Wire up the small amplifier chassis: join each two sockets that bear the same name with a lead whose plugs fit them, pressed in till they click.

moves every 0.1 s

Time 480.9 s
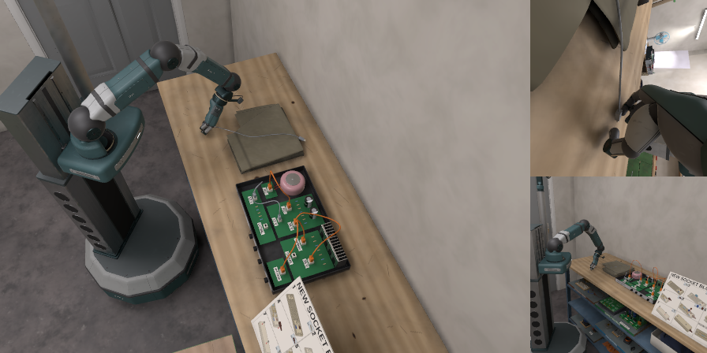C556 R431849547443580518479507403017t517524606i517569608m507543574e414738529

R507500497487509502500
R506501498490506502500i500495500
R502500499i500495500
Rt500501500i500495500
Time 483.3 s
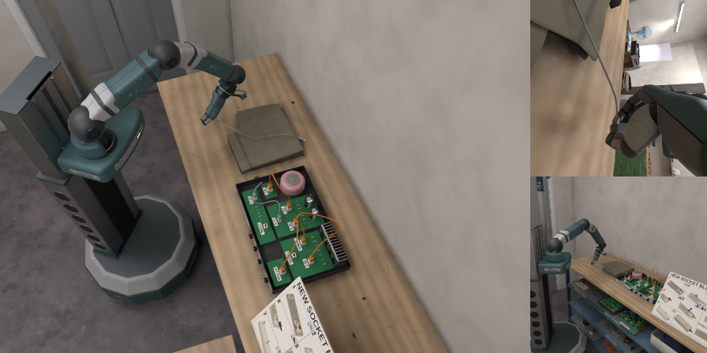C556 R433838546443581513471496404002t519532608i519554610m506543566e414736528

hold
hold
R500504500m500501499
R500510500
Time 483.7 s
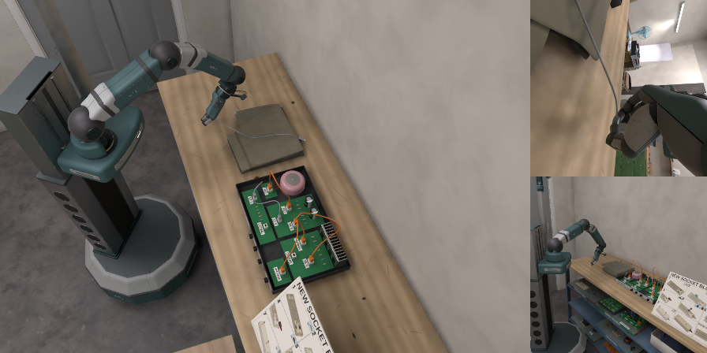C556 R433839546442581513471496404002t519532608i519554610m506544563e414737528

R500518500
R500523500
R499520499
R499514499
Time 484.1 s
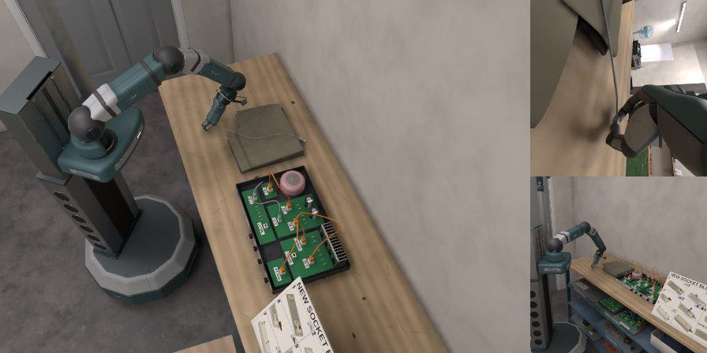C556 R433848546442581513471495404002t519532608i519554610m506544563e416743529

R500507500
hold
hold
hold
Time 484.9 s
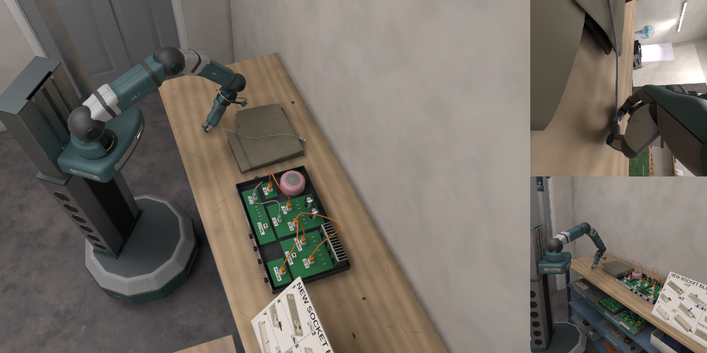C556 R433849546443581513471496404003t518532608i519555610m506544563e416744529

Rt500494500i498505500
Rt500491500i498512498m500499505
Rt500497499i499509498m500499507
Rt500503499i500504498m500499507
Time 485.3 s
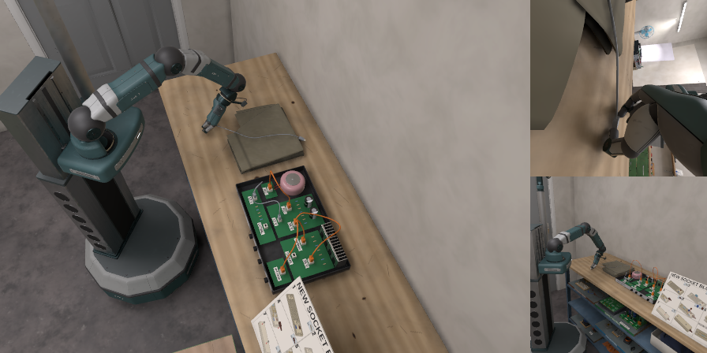C556 R433849546443581513471496404015t518525607i517566608m506543569e416744529

Rm500500506
hold
Rm500501503
R500502500500501498500
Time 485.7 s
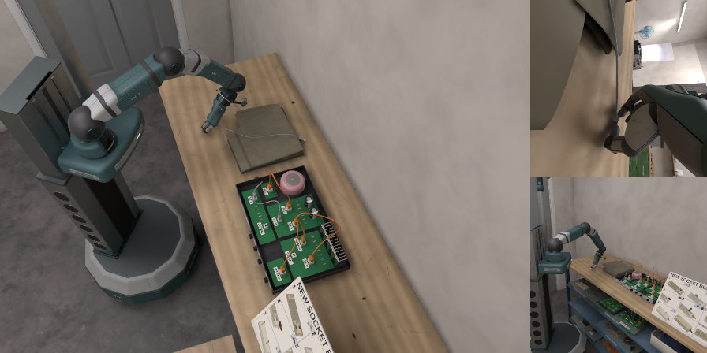C556 R433849546443581513471496404010t518529607i518565608m506544573e416744529

R500503499499502496500m500500501
R500502499
hold
hold
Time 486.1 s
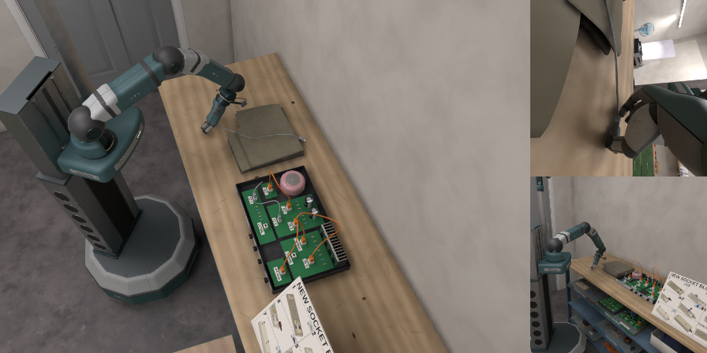C556 R433850546446583514469496405010t517530606i518565608m506543574e416743529

R502501501t500505500i500495500
R503501501500500500500
Ri501495500
R501501500i501495500
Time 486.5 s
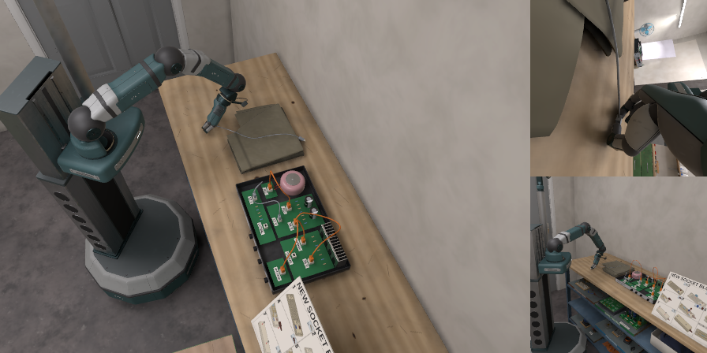C556 R434850547446583514469496405003t517534606i518560608m506543574e416744529

Ri501495500
Rt501498500i500499500
Rt501505496i501493496m500500499
R501501500500500500500t502513492i503487491m500500497
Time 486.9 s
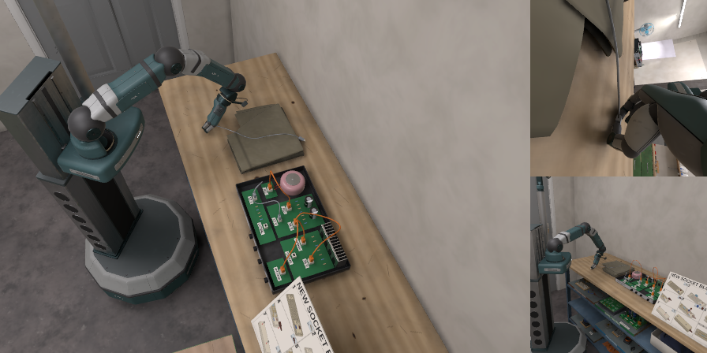C556 R434850547446583514469496405001t518534605i518558607m507543574e416744529

Rt503519489i504483488
Rt502518490m500500497
Ri504483489m500500497
Rt502517491i504483490m500500497
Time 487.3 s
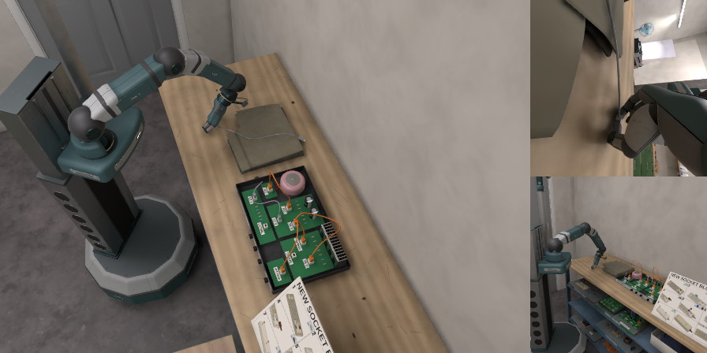C556 R434850547446583514469496405001t518535605i518558607m507543570e416744529

R500497500t501513493i503486492m500500497
R499493500t502515491i504484490m500500497
R499485500i503485490m500500497
R500479499t501511494i502488493m500500497
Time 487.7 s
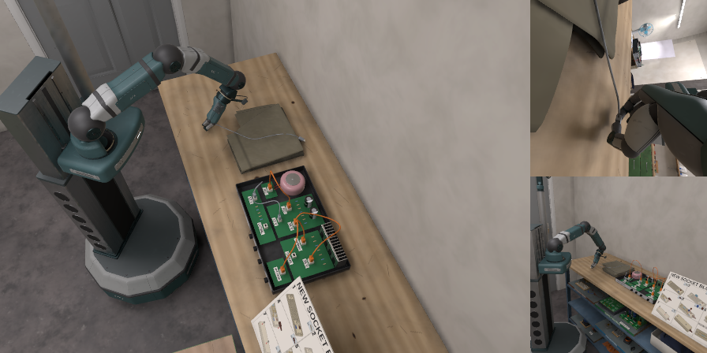C556 R434845547446583514469496405001t518535606i519557608m507544566e416742529

R500478499t500508496i502491495m500500497
R500481500
R500488500m500501498
hold
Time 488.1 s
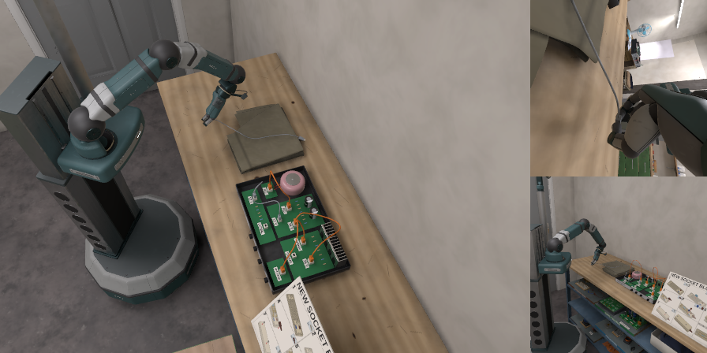C556 R434839547446583514469496405001t518535606i519557608m507544563e414736528

hold
hold
hold
hold
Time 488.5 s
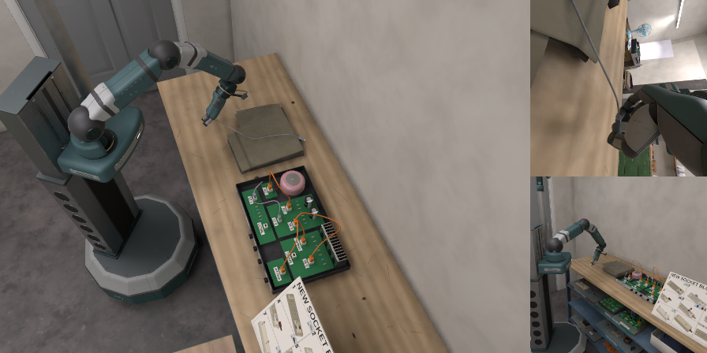C556 R434839547446583514469496405001t517535606i519557608m507545562e414736528

hold
R503495499502500499500
R507489497505500498500
R513479493509499497500
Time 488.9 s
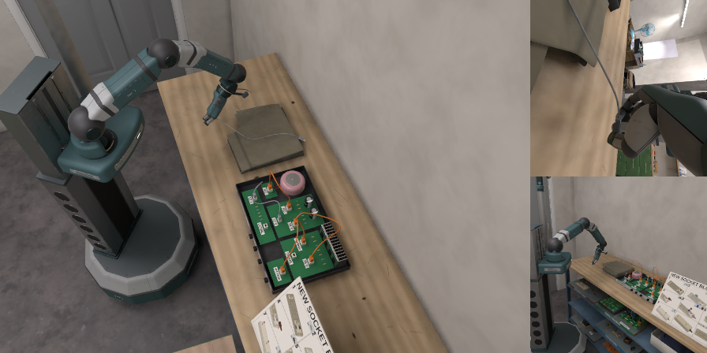C556 R436836546447583518469501405001t517535606i519557608m507545562e414734526

R518470490513498495500
R523462488516497493500
R526458486517496491500
R528456486517495490500
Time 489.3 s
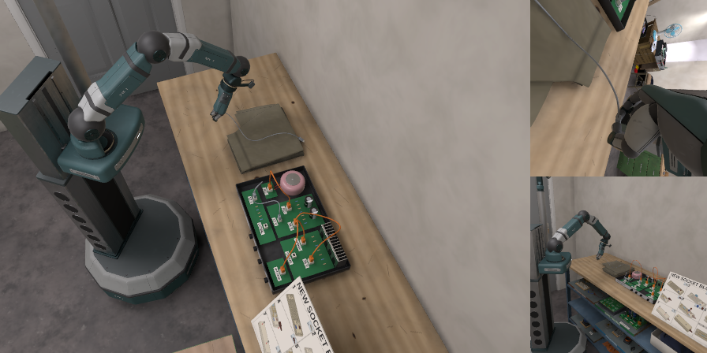C556 R447819541455582535476527407001t517535606i519557608m507545562e411718515

R528456487516493489500
R528458488516491488500
R528461489515488487500
R526465490514485486500
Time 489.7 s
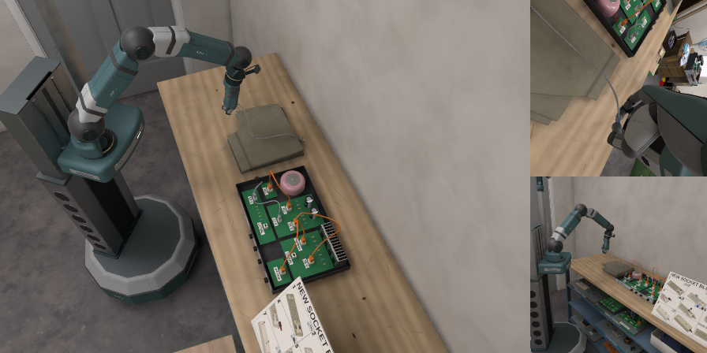C556 R460801536464580548498551414001t517535606i519557608m507545562e404705504

R524469491513483486500
R523472492511482486500
R523473492509482486500
R523473491508482485500
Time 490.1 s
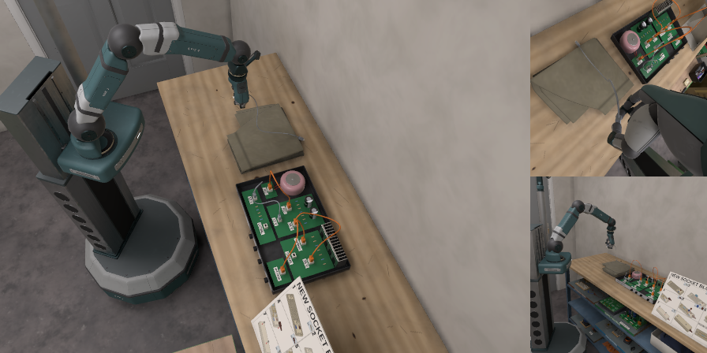C556 R470789532466579551531561427001t517535606i519557608m507545562e398698498

R523473492506481484500
R523473492505481484500
R522474492503481484500
R522473492502482483500
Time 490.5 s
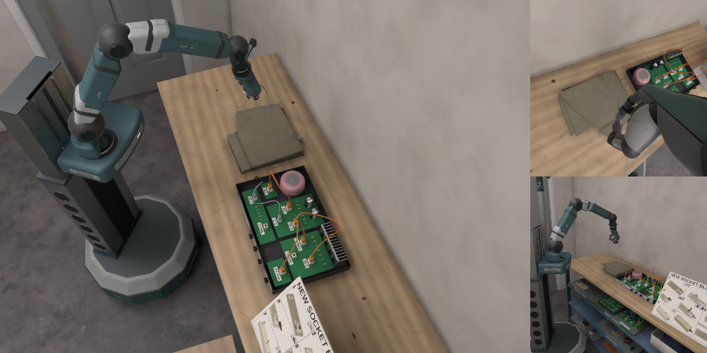C556 R480778529471583548564554445001t517535606i519557608m507545562e393694493

R521473492500482483500
R521474493499482483500i501490494
R521474492497482483500t501509496i502489493
R516475491496482483500t501508496i502490493m500501500
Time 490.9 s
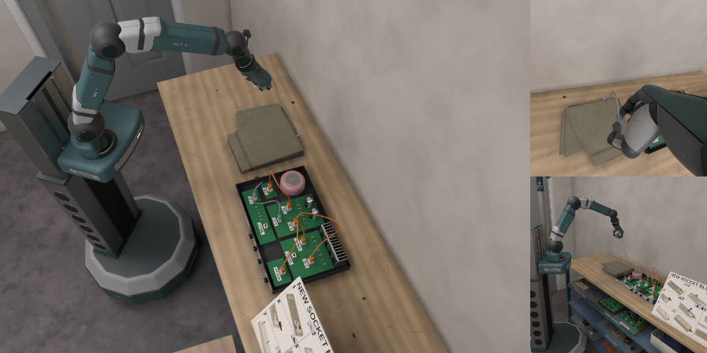C556 R489767525481590539587533465001t518535606i520557608m507545562e389692490

R511476489494482484500t501509496i502489493
R506477487492482485500t501511495i501488492
R502478485491482485500t502514493i503486491
R498480483490483485500t502516491i503484489
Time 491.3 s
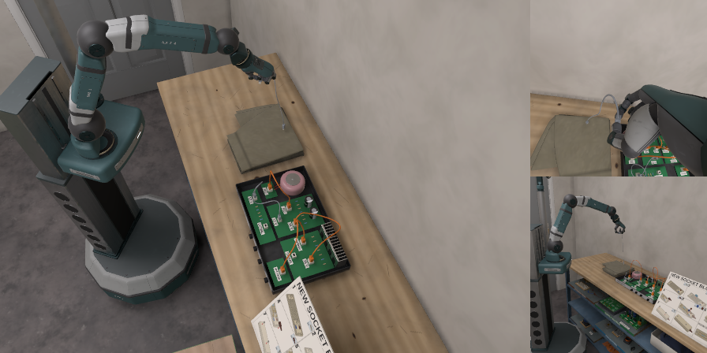C556 R492757519494597524599509488002t518535606i520557608m507545562e382688488

R494481482489483486500t502517490i501483488
R492481481487483487500
R490482480486484487500t502513493i503487491m500500499
R488483478485485488500t501509496i501490494
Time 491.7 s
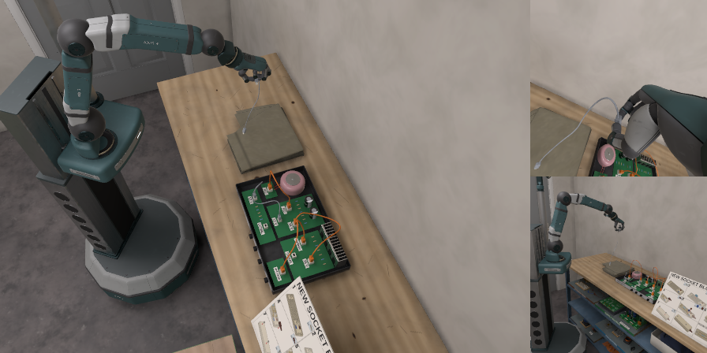C556 R489749510511599505598489513002t518534606i518557608m507545562e371685484

R487483475484486488500t501508496i502491494
R486486470484488490500
R485489467484490491500m500500501
R484490465484491493500
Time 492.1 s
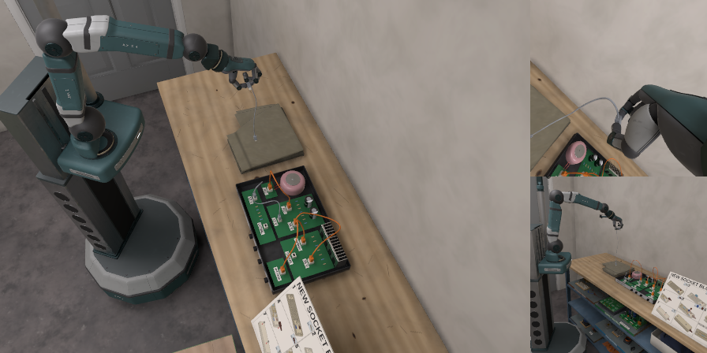C556 R483743496526595485592480534002t518534606i518557608m507545562e359682481

R484491464484493494500
R484493461483494494500
R483494457483495495500
R481496453484498498500t501510495i502490493
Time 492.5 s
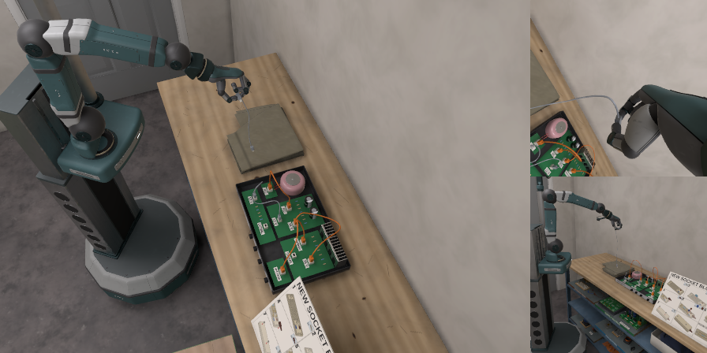C556 R476740479536587465587483546002t518534606i518557608m507545563e348682480

R481498449485500499500t501512494i502488492
R484500447487502500500t501514493i503486491
R487501447489504501500t502516491i502485489
R490502446490506502500t503518490i499484488
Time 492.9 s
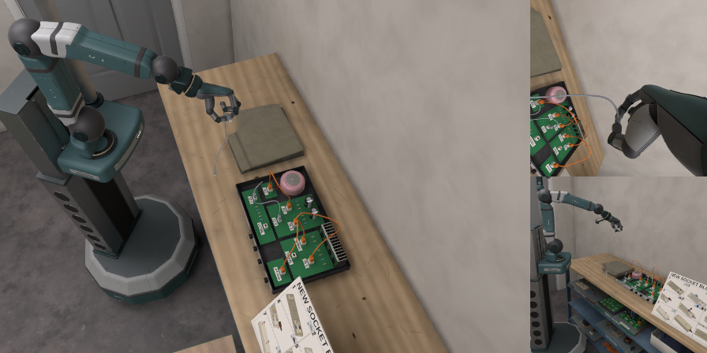C556 R470740457534579449588491546002t517535606i520557608m507545563e342682482

R492502445491506502500t503519489i502481486
R495503445492507502500i504481486
R497503445494508502500t504520488
R499503444495508501500
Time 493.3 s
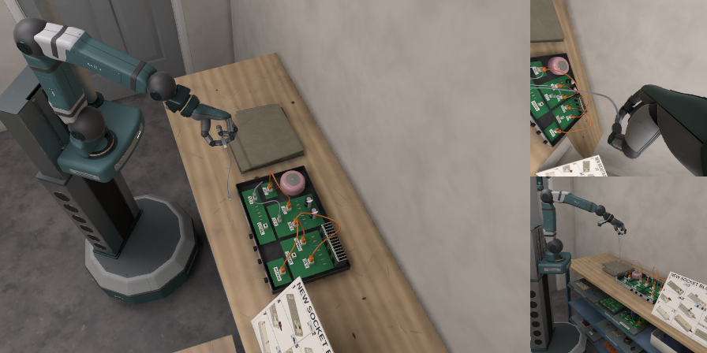C556 R468740434527574438593498538002t517534607i518557608m507545563e345682482

R502504444496509501500
R505504444497509501500
R507505444498509501500
R508505447499509500500
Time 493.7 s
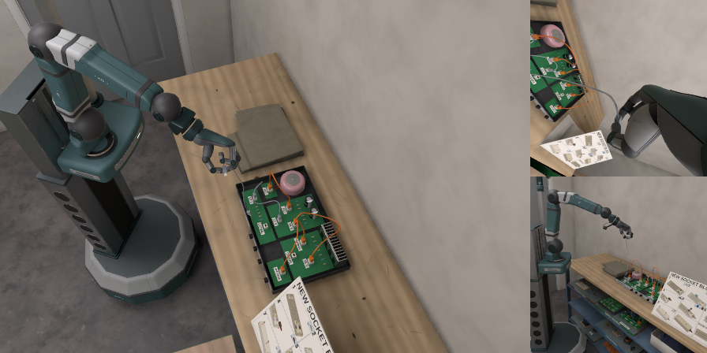C556 R470742411518572433597501526002t518534607i518557608m507545563e356682478

R509505450500508500500
R508504456500507500500
R507503461500506500500
R505503467500505499500
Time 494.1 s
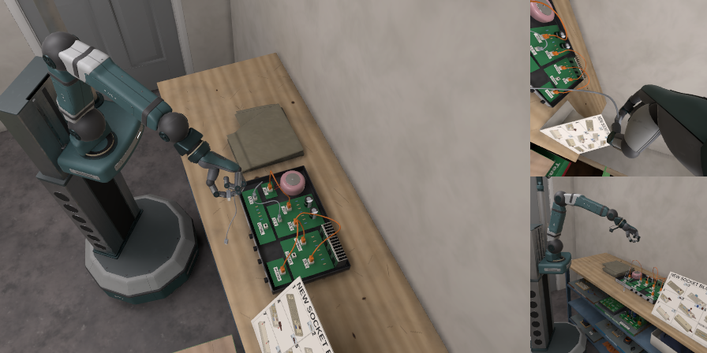C556 R473744394511572431599501517002t518534607i518557608m507545563e366684470

R505503471499504499500
R504502476499503500500t502518489i504483487
R503501479500503500500t501514492i503486490m500500499
R502501485t500510495i502490493
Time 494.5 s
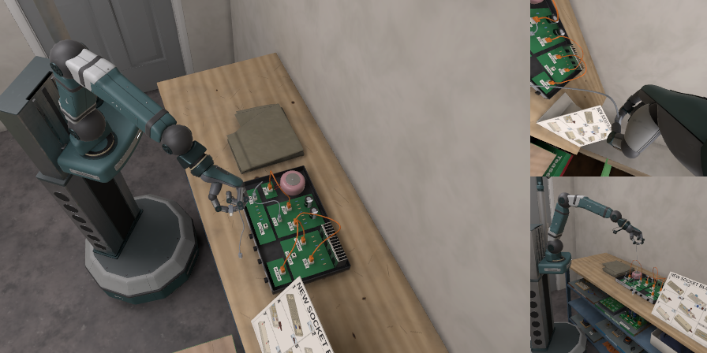C556 R474745384508572431599501512002t518534607i519557608m507545562e371686465

R502501491t500509496i502491494
hold
Rm500500501
hold
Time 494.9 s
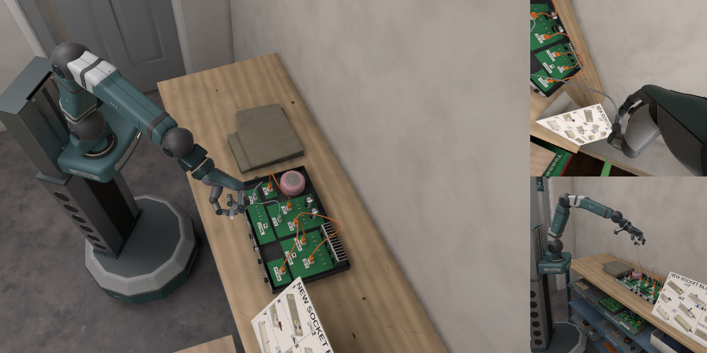C556 R475745382508571430599501512002t517534606i520557608m507545562e373686464

hold
hold
hold
hold
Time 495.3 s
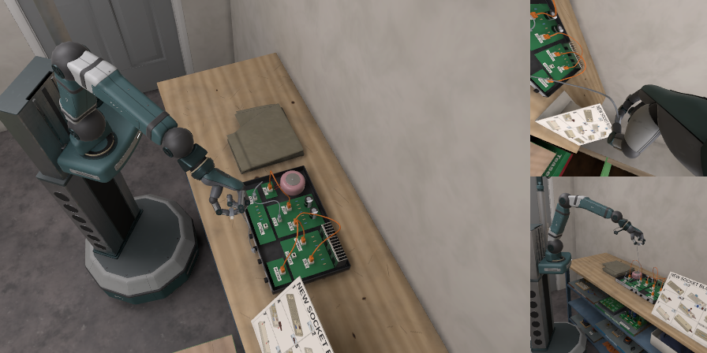C556 R475745382508571430599501512002t517534606i520557608m507545563e373686464

hold
hold
hold
hold
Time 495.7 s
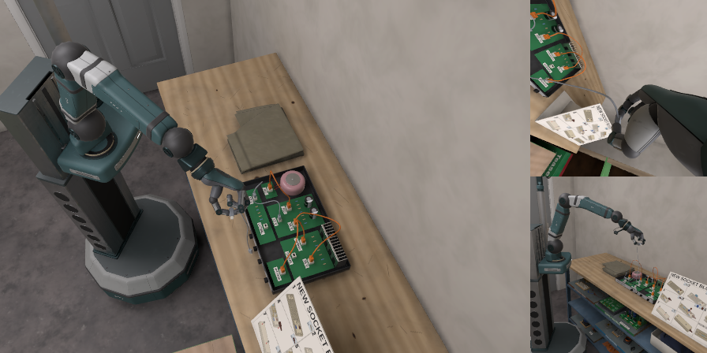C556 R475745382508571430599501512002t517534606i520557608m507545563e373686464

hold
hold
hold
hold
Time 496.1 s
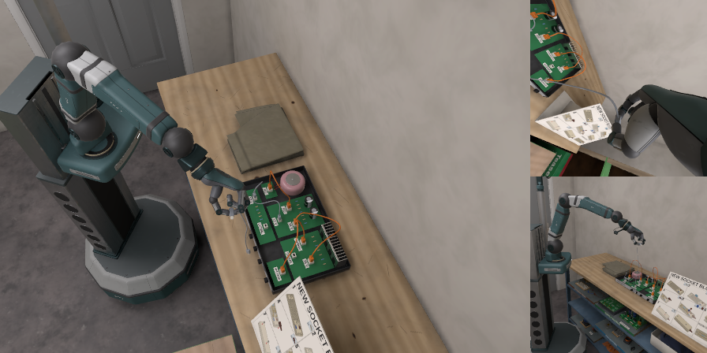C556 R475745382508571430599501512002t517534606i520557608m507545563e373686464

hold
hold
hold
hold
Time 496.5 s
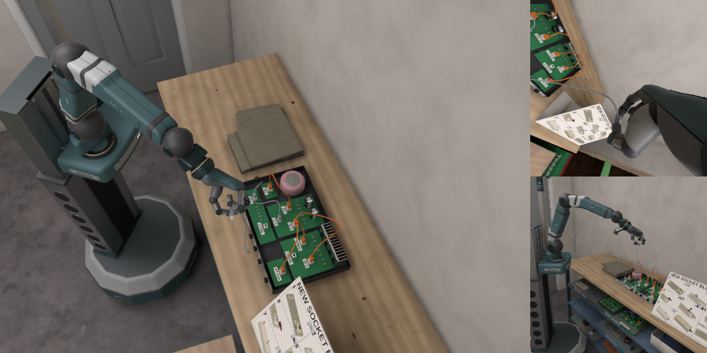C556 R475745382508571430599501512002t517534606i520557608m507545563e373686464

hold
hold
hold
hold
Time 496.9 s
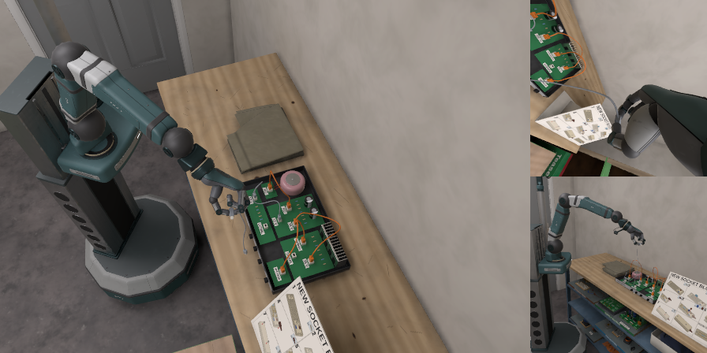C556 R475745382508571430599501512002t517534606i520557608m507545563e373686464

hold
Rt502508496
hold
hold
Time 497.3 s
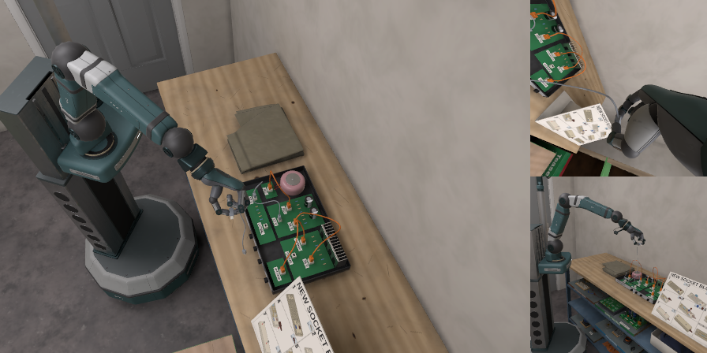C556 R475745382508571430599501512002t518534606i520557608m507545563e373686464

hold
hold
hold
hold
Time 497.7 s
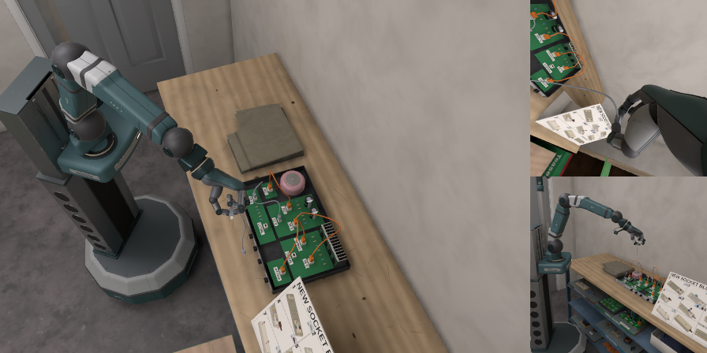C556 R475745382508571430599501512002t518534606i520557608m507545563e373686464

hold
hold
hold
hold
hold
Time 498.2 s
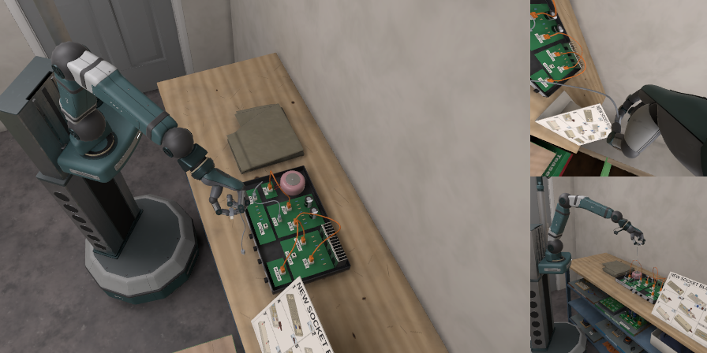C556 R475745382508571430599501512002t518534606i520557608m507545563e373686464

B499500500
B494500504
B483500512
B470500518
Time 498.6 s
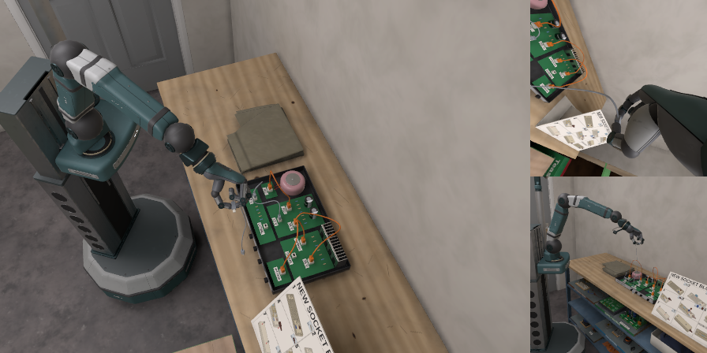C556 R475745390511572431599501516002t518534606i520557608m507545563e370686466

R497498501500500499500 B459500519
B450500525
B443500532
R499499502 B438499537
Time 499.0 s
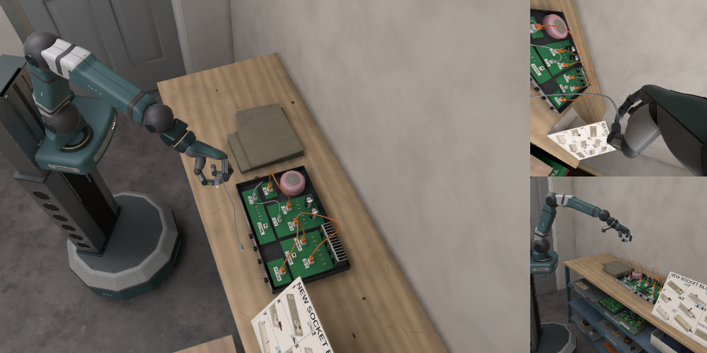C556 R462745409518571432597500526002t518534606i520557608m507545563e352686474

B436499541
B436499541
B439500540
B445500538
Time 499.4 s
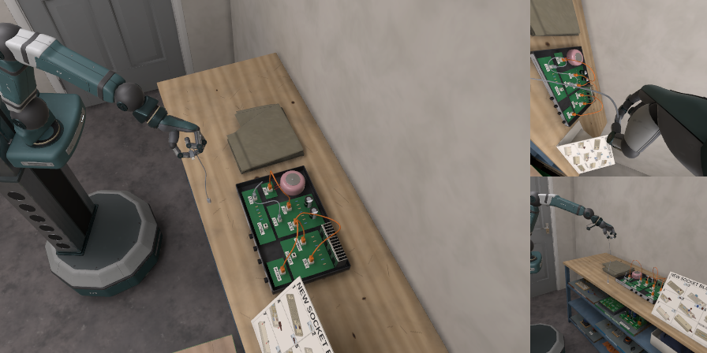C556 R443745432526571435593500538002t518534606i520557608m507545563e326686482

B453500534
R502501500 B463500528
B474501520
R502501499 B486501512
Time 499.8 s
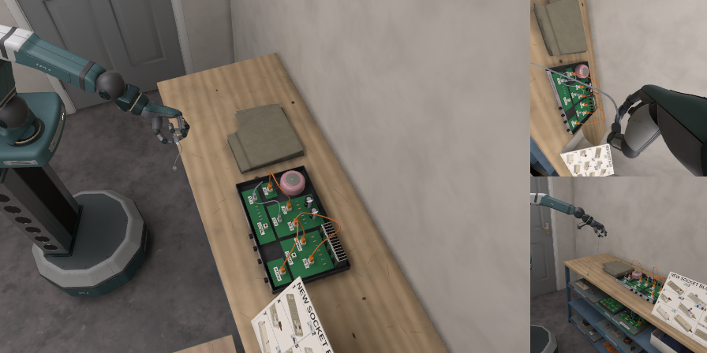C556 R432745443531571437590500544002t518534606i520557608m507545563e310686486

B499501507
R502501499 B513501510
B526502517
B538502524
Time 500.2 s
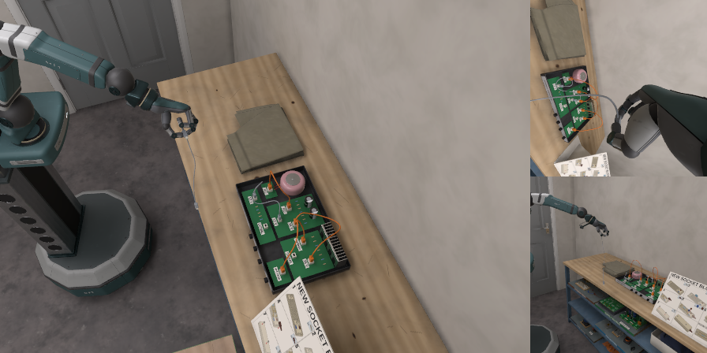C556 R439745448533571438588500547002t518534606i520557608m507545563e314686487

R502501501 B548502527
B556503531
B561503535
R500500501 B563503535
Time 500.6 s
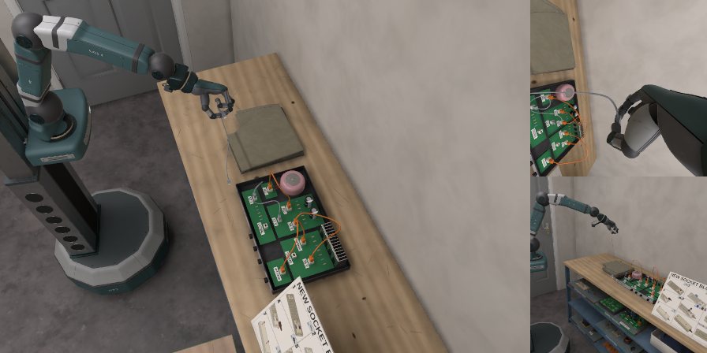C556 R469745470539571442583500556002t518534606i520557608m507545563e338686494

B563503535
B559503533
B553502529
B544502523
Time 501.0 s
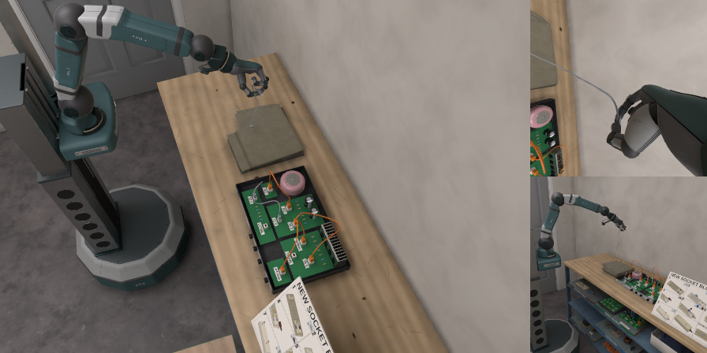C556 R495745494545571446577500564002t518534606i520557608m507545563e363686504

B533501518
R499499499 B520501510
hold
hold
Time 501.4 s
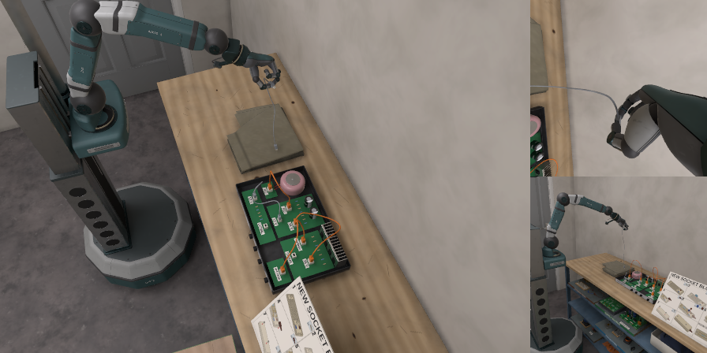C556 R503745499546571447575500566002t518534606i520557608m507545563e372686508

hold
hold
hold
hold
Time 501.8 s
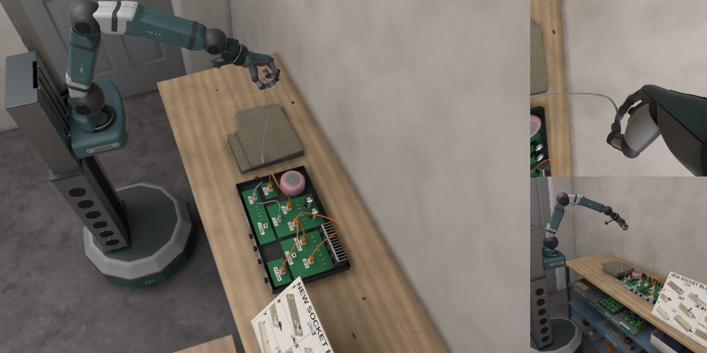C556 R502745500546571447575500566002t518534606i520557608m507545563e372686508

hold
hold
R500500500
hold
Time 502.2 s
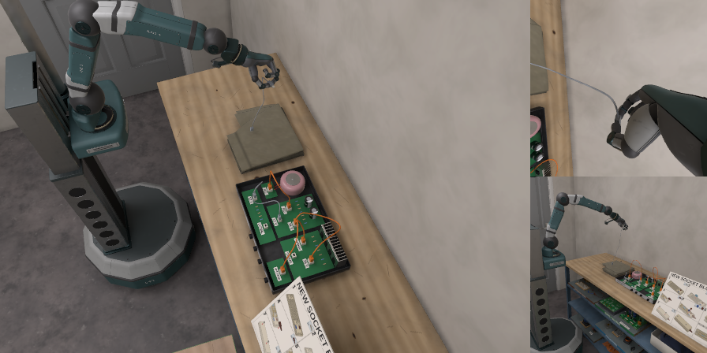C556 R502745500546571448575500566002t518534606i520557608m507545563e372686508

B500500500
hold
hold
hold
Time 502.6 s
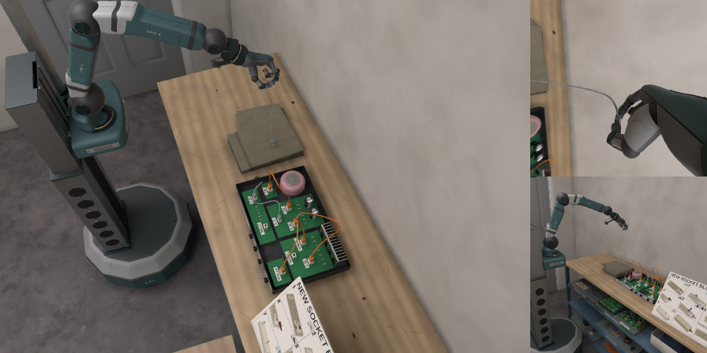C556 R502745500546571448575500566002t518534606i520557608m507545563e372686508

hold
hold
hold
R498500498500500500500
